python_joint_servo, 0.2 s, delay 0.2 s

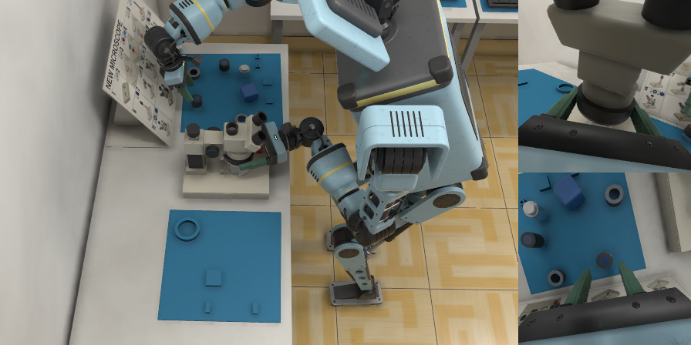R joints 111 19 -105 54 -74 88 -147, 581 -189 84, -31 0 -95, 1 100 0, 49. L joints 25 4 -59 109 -83 -79 -105, 427 54 111, 95 31 -5, 31 -95 1, 85. Torso joints 412. Base. Camera 371 1084 1585, 0 -55 -84, -100 -1 1
right.servo_j([1.932, 0.330, -1.828, 0.935, -1.293, 1.544, -2.560])
right.gripper.move(0.049)
left.servo_j([0.440, 0.072, -1.025, 1.902, -1.443, -1.372, -1.837])
left.gripper.move(0.085)
torso.move(0.412)
base.move(0.000, 0.000, 0.000)

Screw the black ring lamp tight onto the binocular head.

right.servo_j([1.936, 0.334, -1.827, 0.943, -1.293, 1.544, -2.557])
left.servo_j([0.474, -0.111, -0.994, 1.720, -1.561, -1.593, -1.797])
left.gripper.move(0.081)
torso.move(0.411)
